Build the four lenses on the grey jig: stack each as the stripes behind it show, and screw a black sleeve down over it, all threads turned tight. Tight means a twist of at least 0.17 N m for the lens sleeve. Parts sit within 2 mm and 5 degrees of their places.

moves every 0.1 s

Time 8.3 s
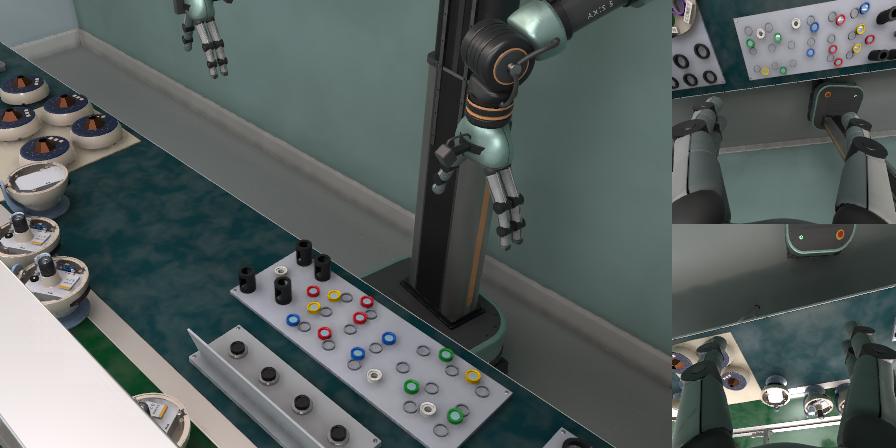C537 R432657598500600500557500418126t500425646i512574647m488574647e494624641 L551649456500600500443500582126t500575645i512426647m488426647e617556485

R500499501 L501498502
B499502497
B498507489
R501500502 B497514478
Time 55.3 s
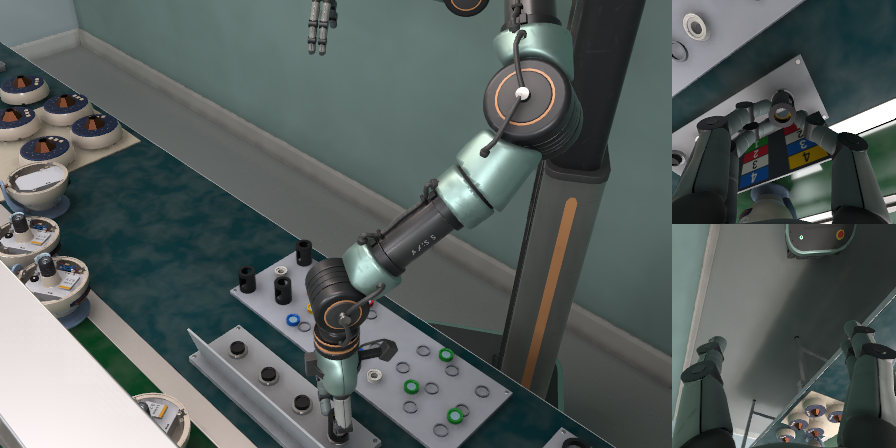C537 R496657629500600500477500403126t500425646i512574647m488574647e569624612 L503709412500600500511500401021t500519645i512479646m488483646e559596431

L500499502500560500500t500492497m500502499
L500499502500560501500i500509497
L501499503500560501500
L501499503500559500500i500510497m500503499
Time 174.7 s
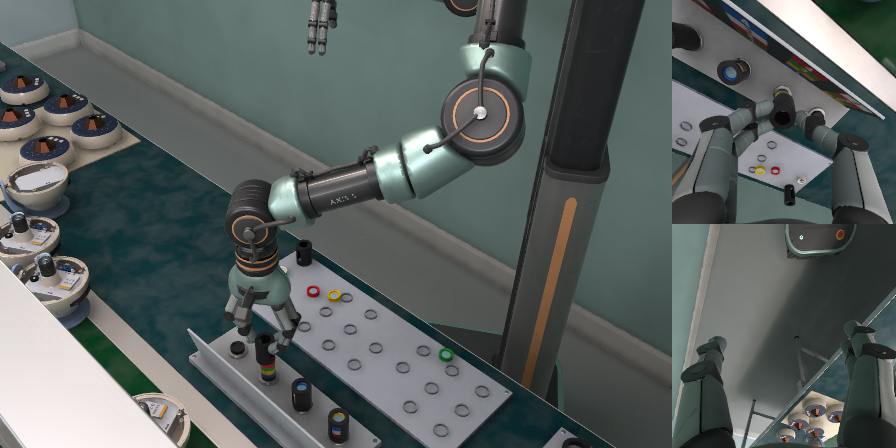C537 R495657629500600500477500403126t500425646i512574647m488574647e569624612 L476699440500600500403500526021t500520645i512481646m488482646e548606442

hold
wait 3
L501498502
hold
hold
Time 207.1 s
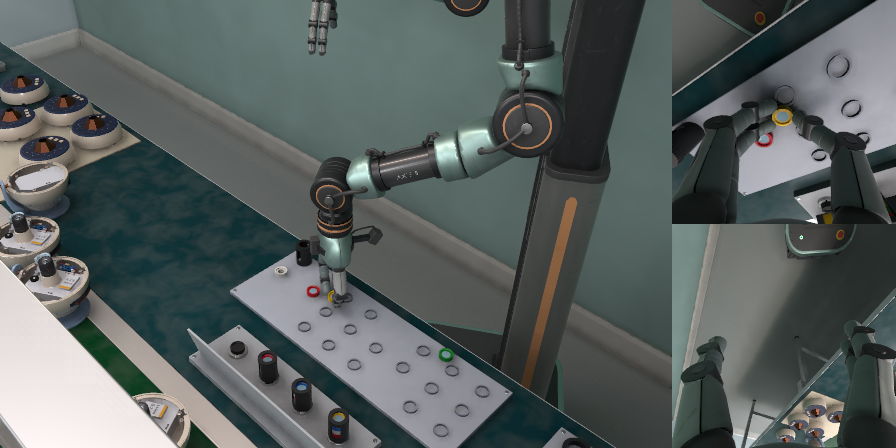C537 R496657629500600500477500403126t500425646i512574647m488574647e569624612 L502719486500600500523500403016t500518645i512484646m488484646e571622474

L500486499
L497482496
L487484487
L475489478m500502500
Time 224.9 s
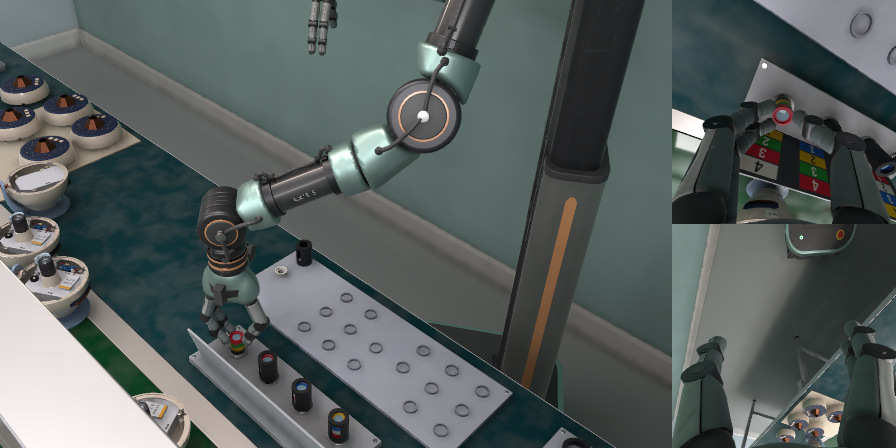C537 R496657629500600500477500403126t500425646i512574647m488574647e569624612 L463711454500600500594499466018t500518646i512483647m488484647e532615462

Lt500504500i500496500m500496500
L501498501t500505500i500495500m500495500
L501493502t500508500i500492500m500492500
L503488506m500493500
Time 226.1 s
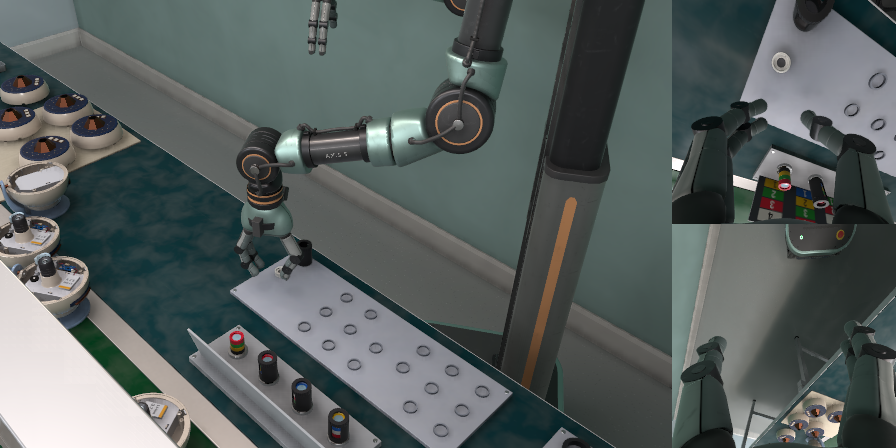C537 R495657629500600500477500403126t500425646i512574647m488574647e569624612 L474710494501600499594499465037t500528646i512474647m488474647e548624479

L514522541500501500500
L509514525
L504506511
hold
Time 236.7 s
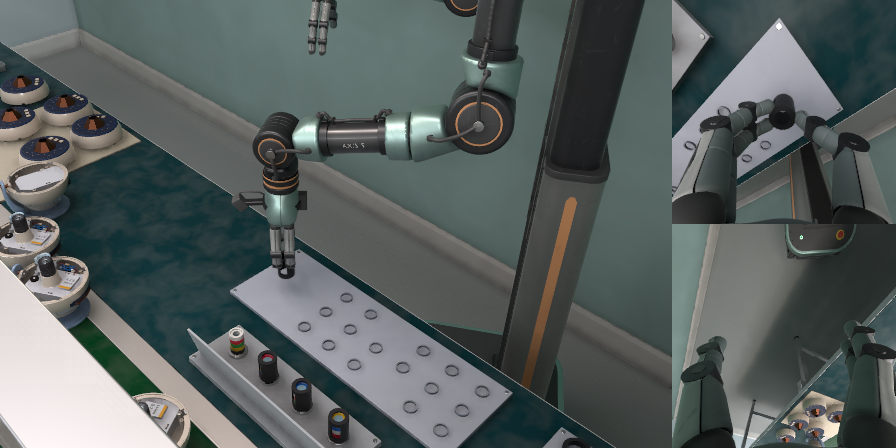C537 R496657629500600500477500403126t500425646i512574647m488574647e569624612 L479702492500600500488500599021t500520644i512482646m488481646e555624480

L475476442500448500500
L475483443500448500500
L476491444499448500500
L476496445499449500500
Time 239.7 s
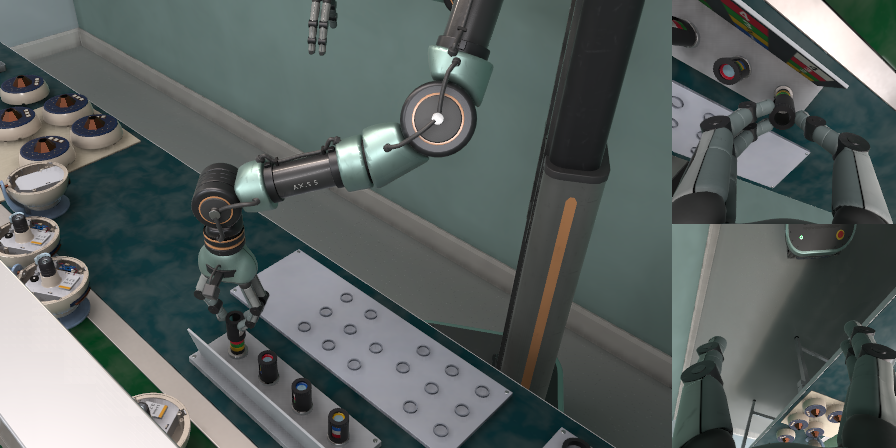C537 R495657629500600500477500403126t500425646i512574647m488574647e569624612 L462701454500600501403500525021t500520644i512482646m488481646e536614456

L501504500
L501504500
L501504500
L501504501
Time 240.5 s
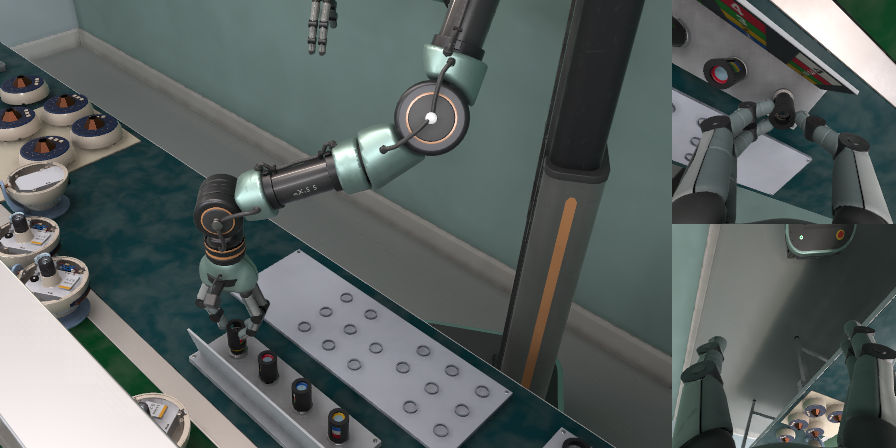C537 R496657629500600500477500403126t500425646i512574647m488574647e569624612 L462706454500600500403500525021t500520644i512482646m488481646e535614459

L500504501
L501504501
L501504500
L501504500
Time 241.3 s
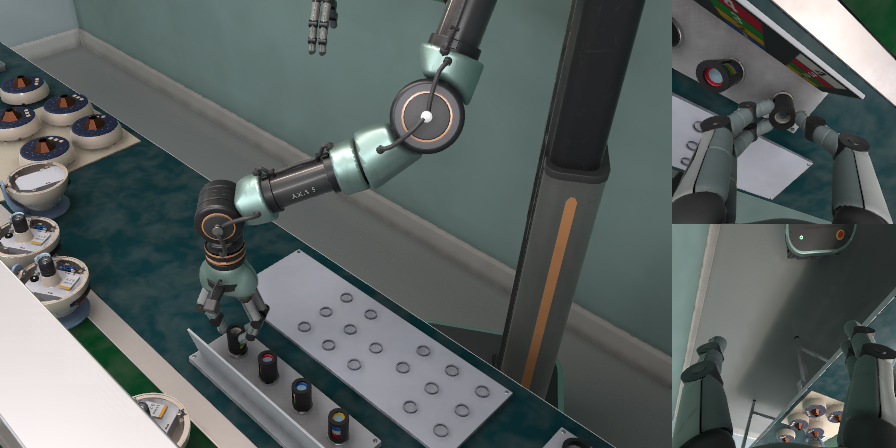C537 R496657629500600500477500403126t500425646i512574647m488574647e569624612 L462708454500600500403500525021t500520644i512482646m488481646e533614460

hold
hold
hold
L501499501500514500500
L501499501500529500500
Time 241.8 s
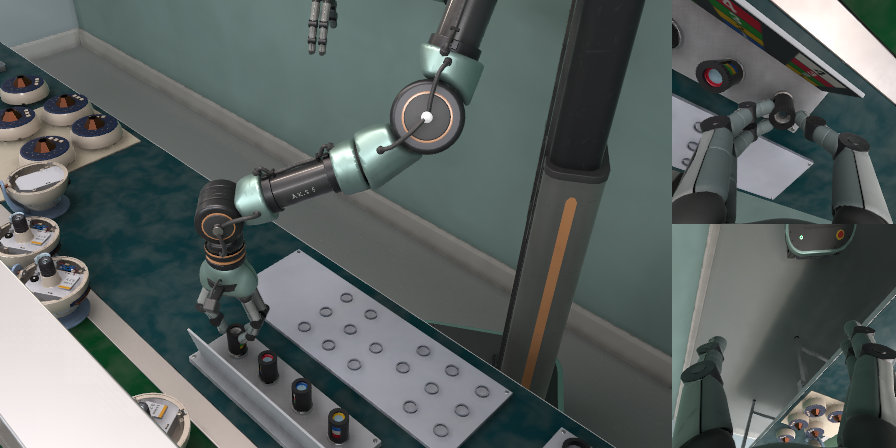C537 R496657629500600500477500403126t500425646i512574647m488574647e569624612 L462708454500600500405500531021t500520644i512482646m488481646e533614460

L501499501500545500500
L502500502500554501500
L502500502500558501500
L502499501500560500500
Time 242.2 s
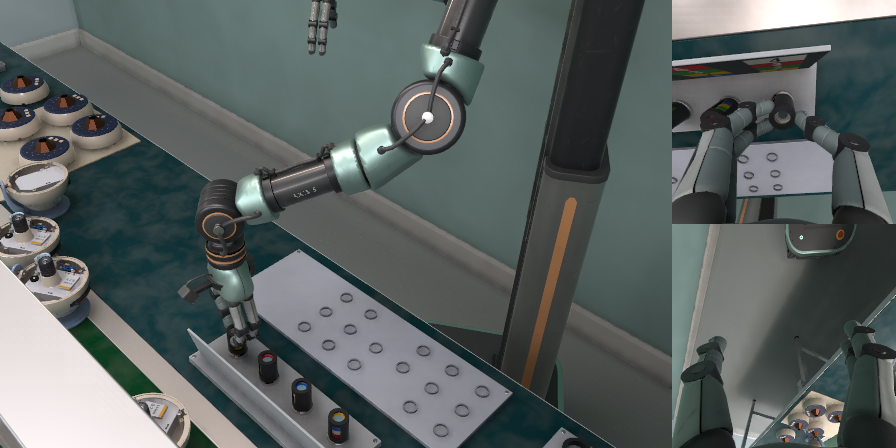C537 R496657629500600500477500403126t500425646i512574647m488574647e569624612 L462708454500600500448500586021t500519644i512481646m488481646e534615460

L502499501500560500500
L502500501500560500500
L502499501500559500500
L503499500500560500500t500490497i500510496
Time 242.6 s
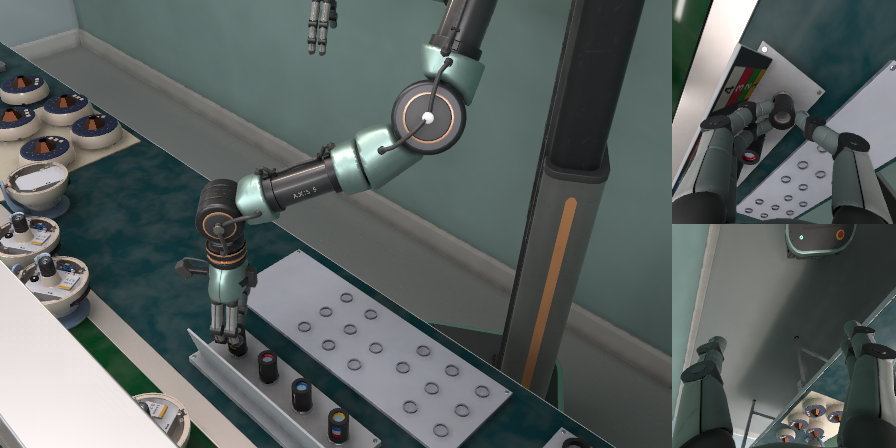C537 R496657629500600500477500403126t500425646i512574647m488574647e569624612 L462708454500600500531500595021t500519644i512482646m488481646e534615460

L503500500500559500500
L502500500500560500500
L502499500500560500500
L502499499500560500500
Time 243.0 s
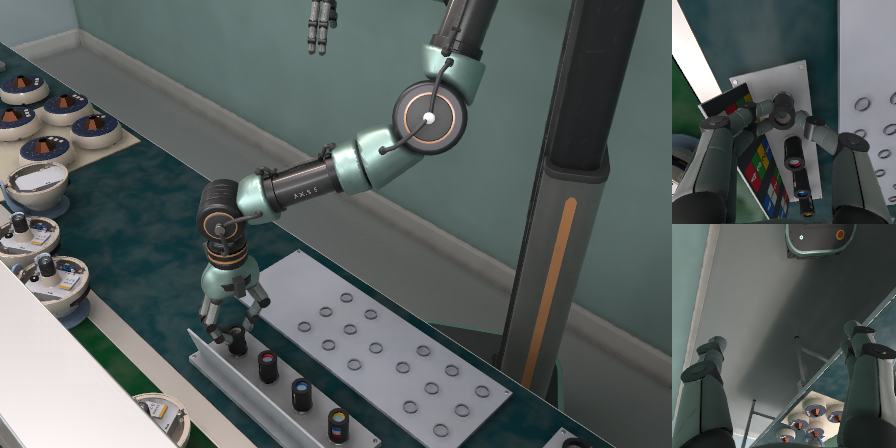C537 R495657629500600500477500403126t500425646i512574647m488574647e569624612 L463708454500600500592500540021t500520645i512482646m488481646e534615460

L502499499500560500500
L501499499500561500500
L501499499500559500500
L501499499500559500500
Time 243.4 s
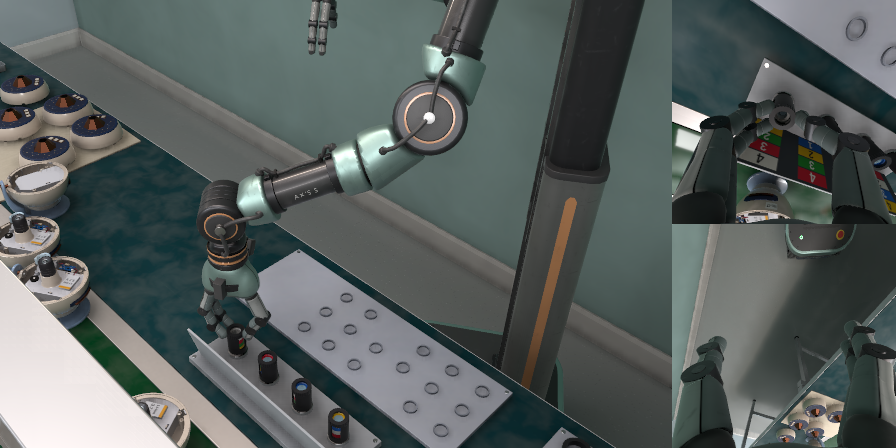C537 R496657629500600500477500403126t500425646i512574647m488574647e569624612 L463708454500600500591500458021t500520645i512482646m488481646e534615460

L501499499500559500500
L500500500500561500500
L500500500499559500500
L500499500499559500500
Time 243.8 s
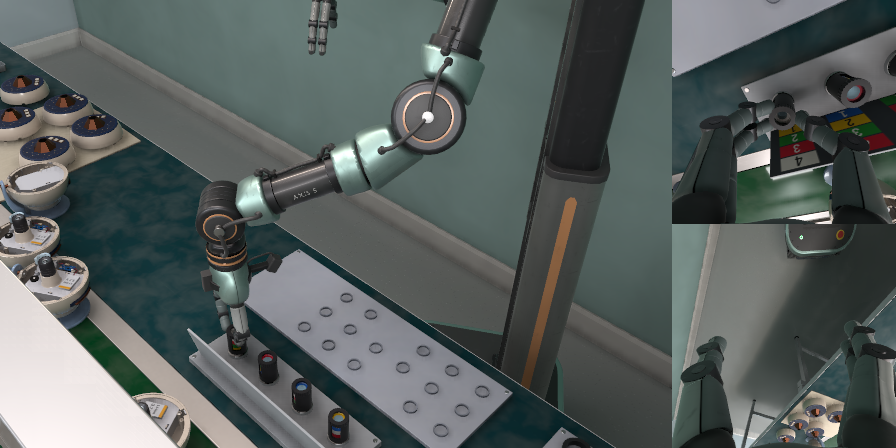C537 R496657629500600500477500403126t500425646i512574647m488574647e569624612 L463709453500600500528500404021t500520645i512482646m488481646e534615460

L500499500500560500500
L500499500500561500500
L500499501500560500500i500508497
L500499501500559500500
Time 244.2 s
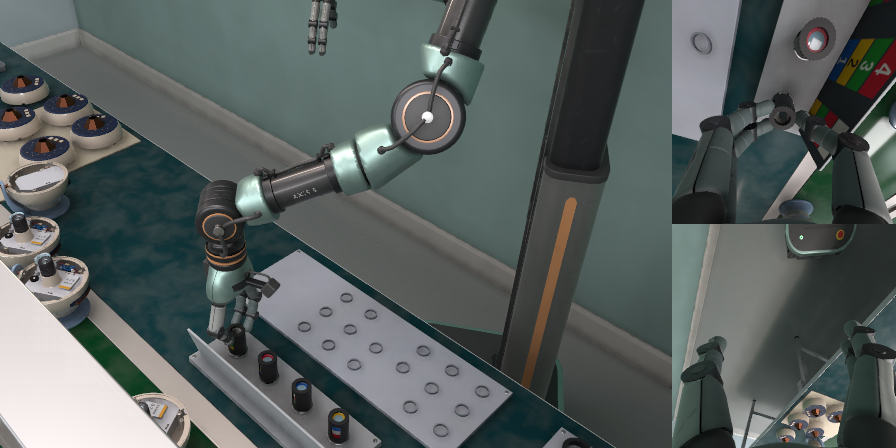C537 R496657629500600500477500403126t500425646i512574647m488574647e569624612 L462708453500600500447500415021t500520645i512482646m488481646e534615460

L500499501500561500500
L500499501500555500500
L500499501500536500500
L501499501500514500500
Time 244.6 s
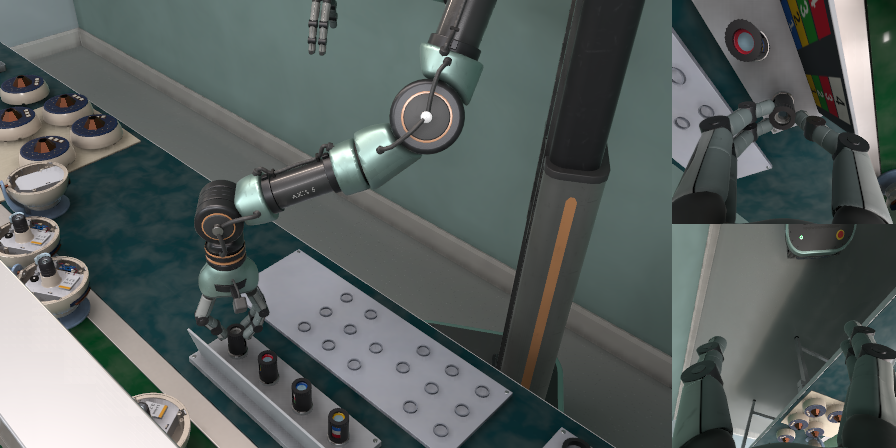C537 R496657629500600500477500403126t500425646i512574647m488574647e569624612 L462708454500600500404500472021t500520645i512482646m488481646e533615460

hold
hold
L501499500500499500500t500492498i500507498m500507498
L501499500500497500500t500497499i500502499m500502499
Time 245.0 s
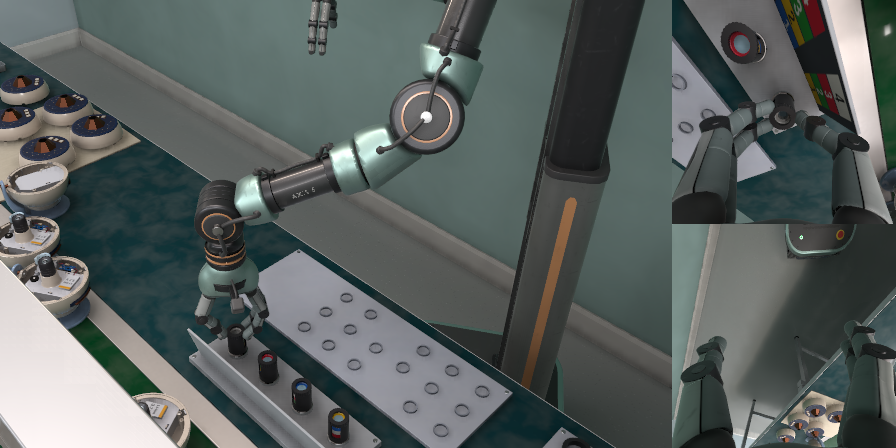C537 R496657629500600500477500403126t500425646i512574647m488574647e569624612 L462708454500600500404500474021t500520645i512482646m488481646e533615460

L501499500500490500500t500501500i500499500m500499500
L501499500500481501500t500502500i500498500m500498500
L501499499500465501500t500503500i500497500m500497500
L502499499500451500500t500503500i500497500
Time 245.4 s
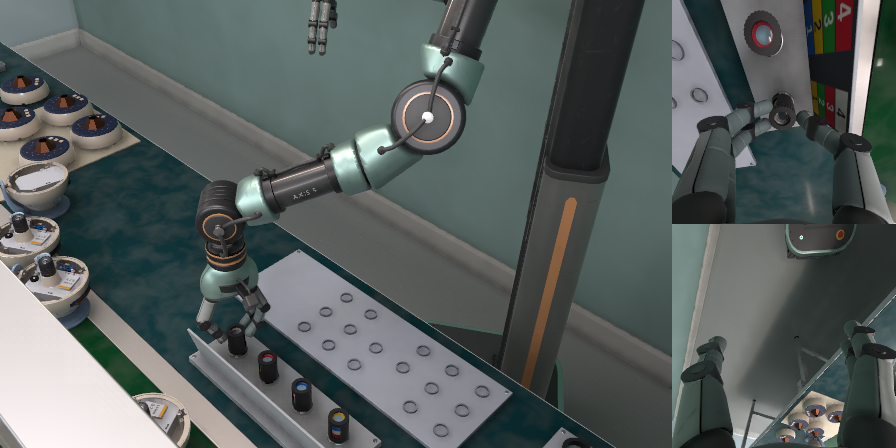C537 R496657629500600500477500403126t500425646i512574647m488574647e569624612 L462709453500600500420500440027t500523645i512479646m488478646e534615460

L502499500500443500500m500498500
L502499500500442500500i500498500
L502499501500441500500t500501500i500498500m500498500
L502498501500442500500t500501500
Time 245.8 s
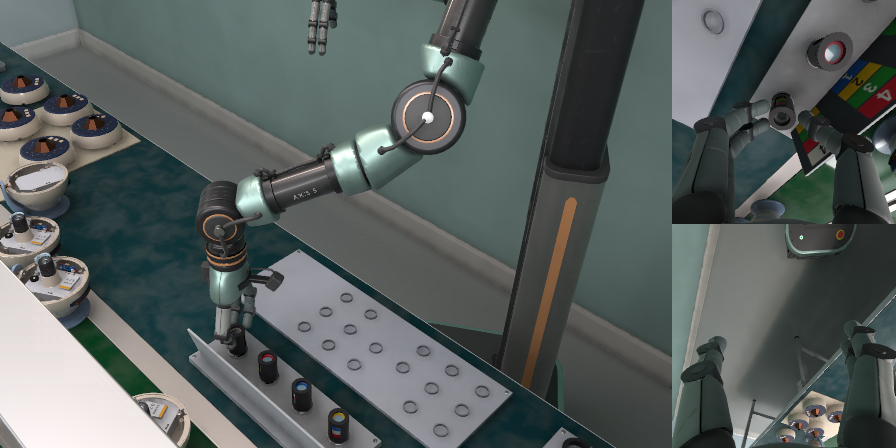C537 R495657629500600500477500403126t500425646i512574647m488574647e569624612 L462709453500600500489500401031t500525645i512477646m488476646e534615460

L502498501500441500500
L502499500500441500500t500501500
L502499501500442500500i500499500
L502499501500442500500
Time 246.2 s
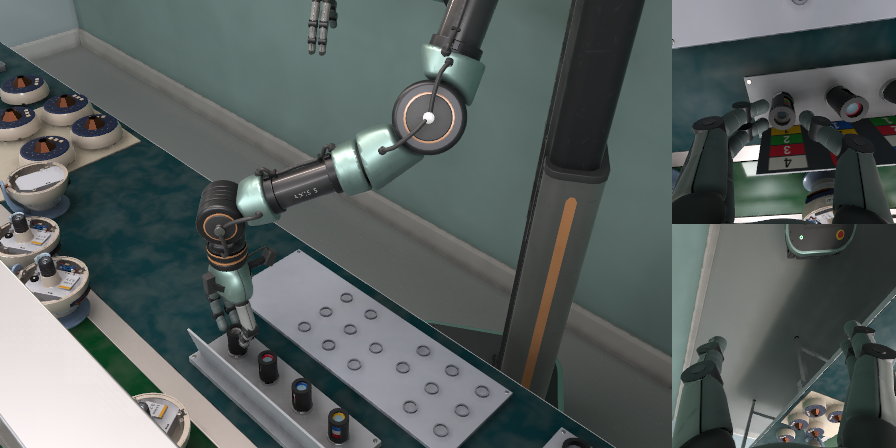C537 R496657629500600500477500403126t500425646i512574647m488574647e569624612 L463708454500600500566500425033t500526645i512476646m488476646e534615460

L502499502500441500500
L502499501500440500500
L501499502500442500500
L500499501500441500500
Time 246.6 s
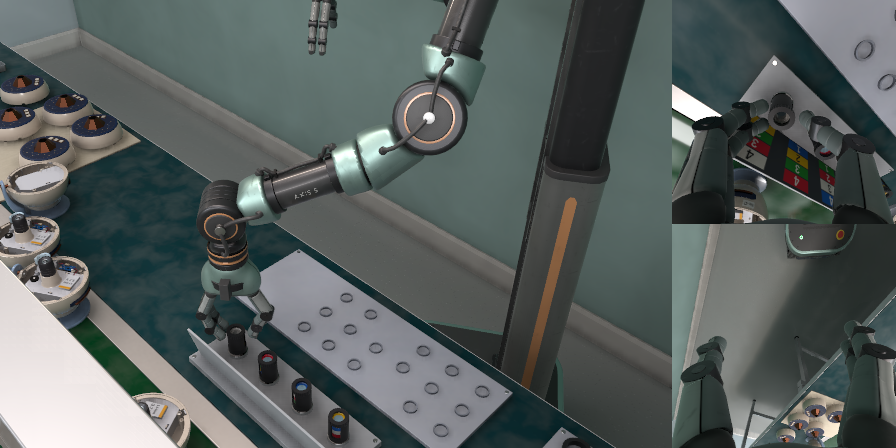C537 R496657629500600500477500403126t500425646i512574647m488574647e569624612 L463709454500600500600500500033t500526645i512475646m488476646e534615460

L500499502500439500500
L500498501500439500500
L500498501500438500500
L500499501499438500500
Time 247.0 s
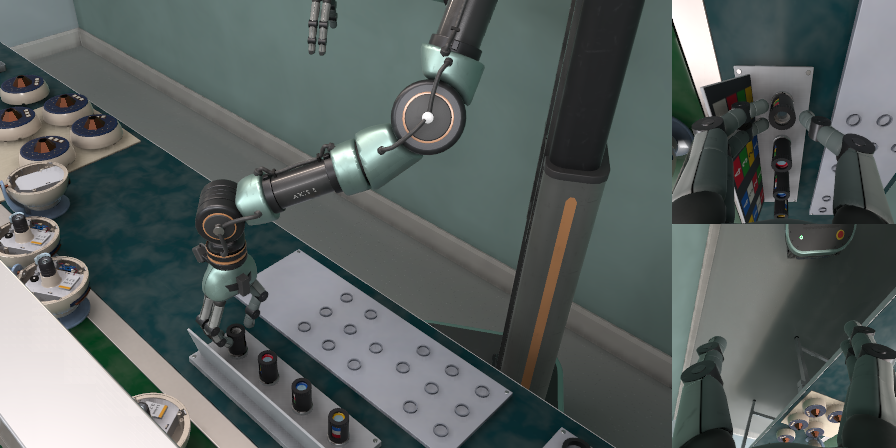C537 R495657629500600500477500403126t500425646i512574647m488574647e569624612 L463708454501600500564499576033t500526645i512475646m488476646e534615460

L500499501499438500500
L500499501500439500500
L500498500500439501500
L500499500500439500500
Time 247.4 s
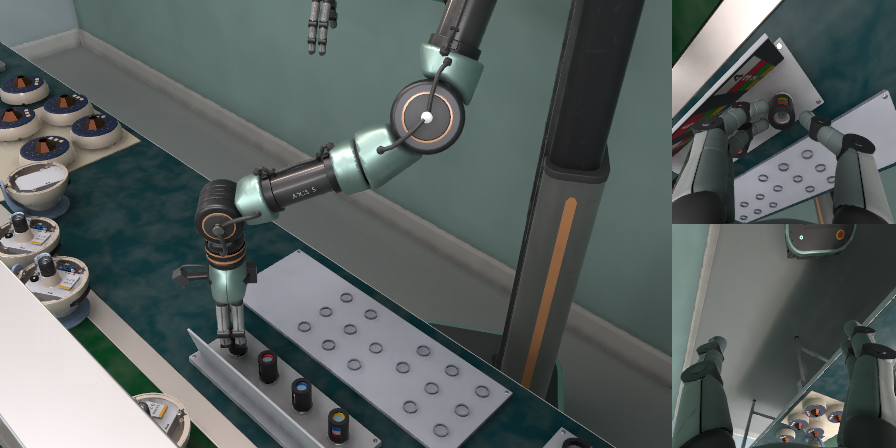C537 R495657629500600500477500403126t500425646i512574647m488574647e569624612 L462708454500600500483500599033t500526645i512475646m488476646e533615460

L500499499500438500500
L500499500500437500500
L501498499499438500500
L501498499500439500500
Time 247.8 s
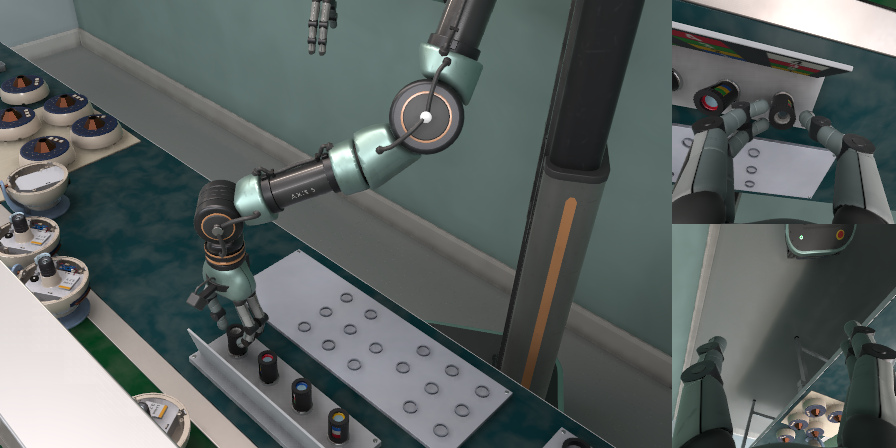C537 R495657629500600500477500403126t500425646i512574647m488574647e569624612 L462708454500600500413500550033t500526645i512475646m488476646e533615460

L501499499500451500500
L501499500500472500500
hold
hold
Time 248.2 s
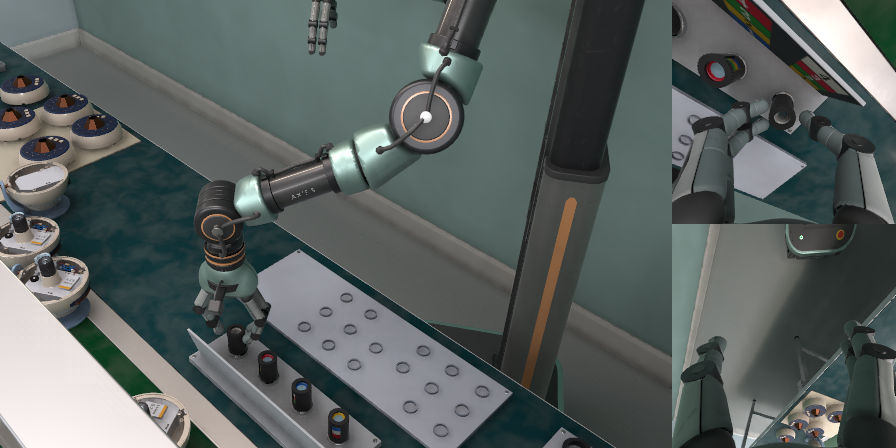C537 R495657629500600500477500403126t500425646i512574647m488574647e569624612 L462709454500600500401500517033t500526645i512475646m488476646e533614460

L501499501500500500500
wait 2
L501499500500501500500t500496500i500504500m500504500
L501499500500504500500
L501499500500513501500
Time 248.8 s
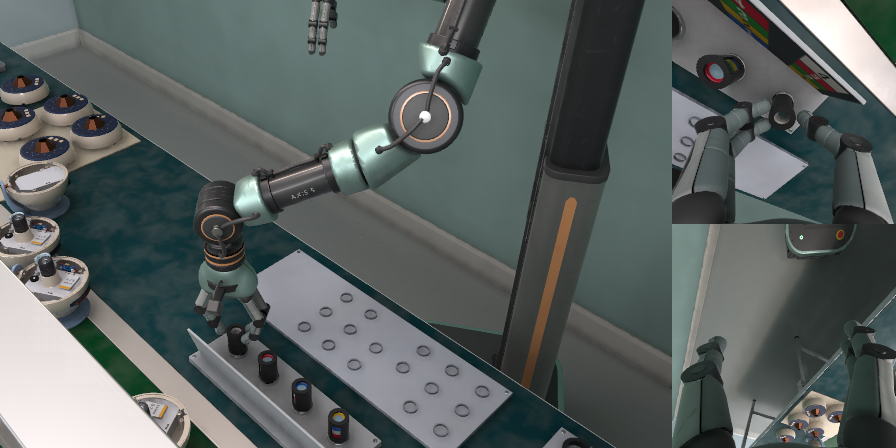C537 R496657629500600500477500403126t500425646i512574647m488574647e569624612 L462709454500600501402500520027t500523645i512478646m488478646e533614460

L501498501500524501500t500496500i500504500m500504500
L502498501500540500500
L501499501499552500500t500499500i500501500m500501500
L501499501500559500500t500496498i500502499m500502499
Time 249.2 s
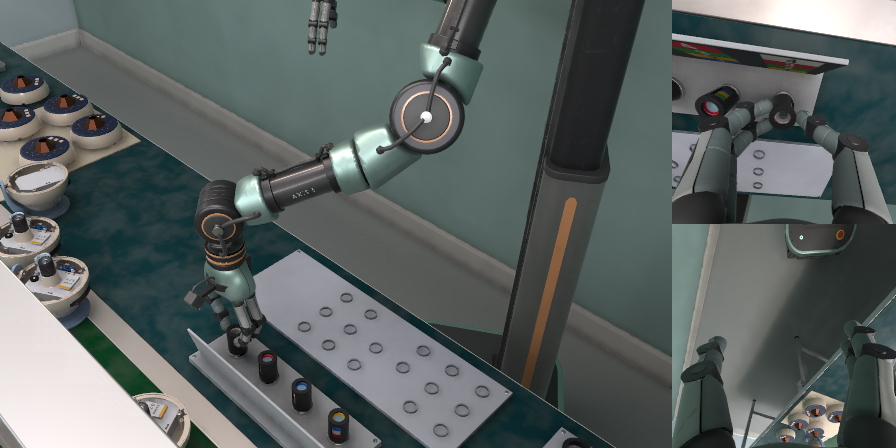C537 R496657629500600500477500403126t500425646i512574647m488574647e569624612 L462709454500600500431500573024t500521645i512479646m488480646e533615460

L501499501500561500500t500492497i500505498m500504498
L501499501500561500500m500505498
L502499501500561501500t500492498i500506499m500506499
L502498501500560501500m500506499
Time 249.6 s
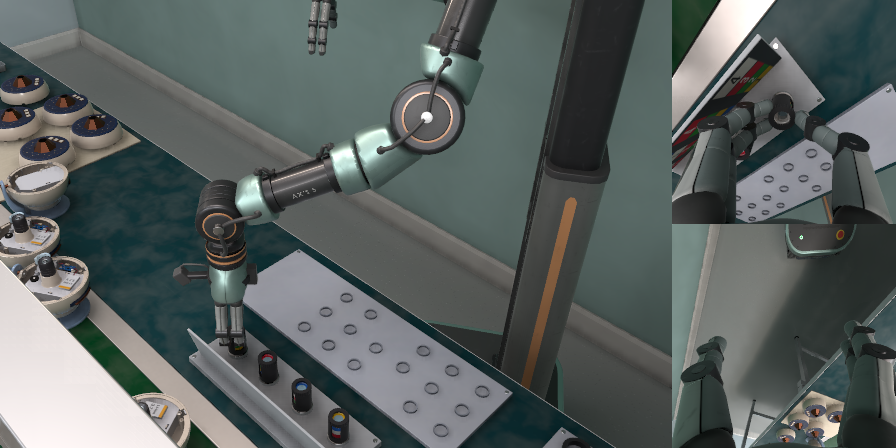C537 R495657629500600500477500403126t500425646i512574647m488574647e569624612 L462709454500600500511500599022t500520645i512480646m488480646e533615461

L502498501500561500500
L502499500500561500500i500506498
L502499500500562500500t500492497m500507498
L502499500500562500500
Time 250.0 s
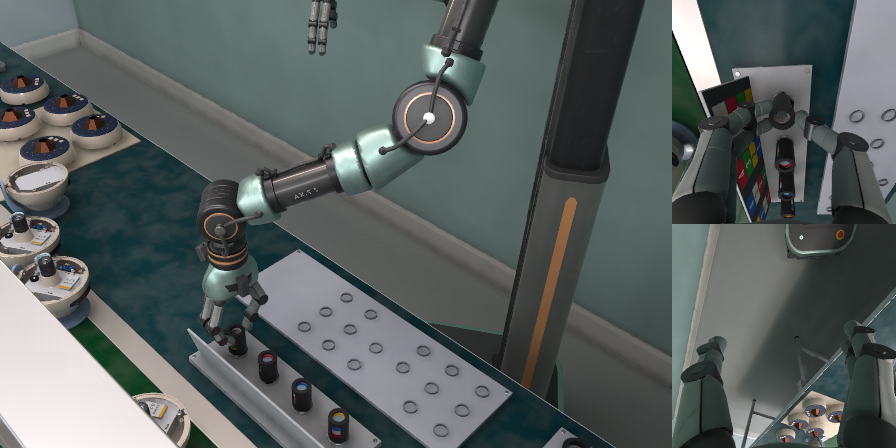C537 R495657629500600500477500403126t500425646i512574647m488574647e569624612 L463709454500600500583500556022t500520645i512480646m488481646e534615460

L502499500500560500500i500506498
L502499500500562500500
L502499500500562500500
L501499500500561500500
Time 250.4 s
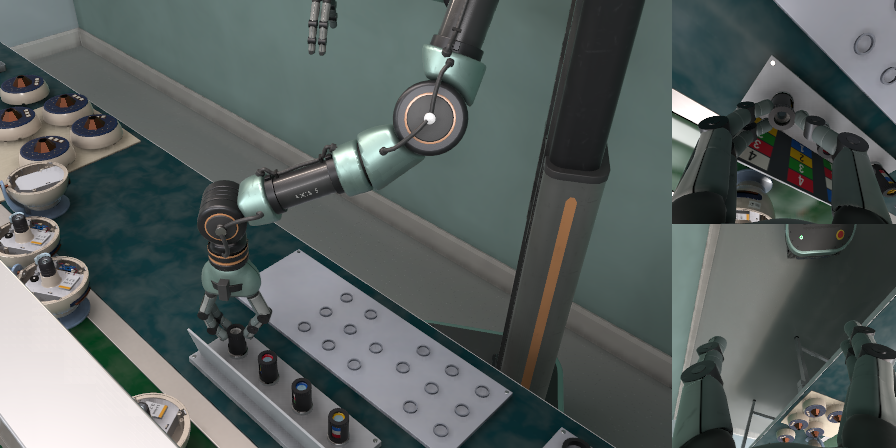C537 R495657629500600500477500403126t500425646i512574647m488574647e569624612 L463709454500600500596500473022t500519645i512480646m488481646e534615460

L501499500500561500500
L501498500500562500500
L501498500500560500500
L501499500500560500500
